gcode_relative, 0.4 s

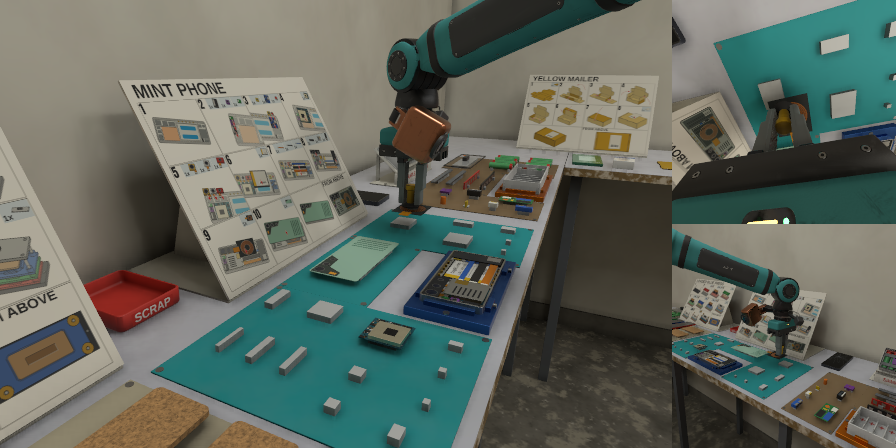R 660 -361 60, 0 1 -100, -100 1 0, 18. Camera 406 419 275, 44 -84 -31, -89 -46 0

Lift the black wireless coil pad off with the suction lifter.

G91 G1 X13.8 Y-17.3 Z-22.3 A0.0 B0.0 C0.0 S9.3
